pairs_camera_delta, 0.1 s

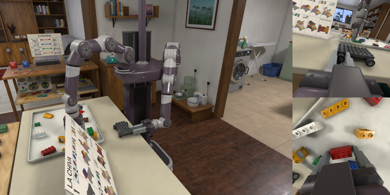R -410 214 1084, -1 91 41, -100 1 -3, 77. L -78 199 1121, -89 17 -42, -46 -36 81, 27. Base. Camera 662, 1 -91 -41

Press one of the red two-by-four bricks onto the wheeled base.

R: position x=+0 y=+0 z=+0 | L: position x=+0 y=+1 z=+0 rotation rx=+0.0 ry=-0.1 rz=-0.1 grip=-27 | base forward=+0 left=+0 turn_left=+0.0
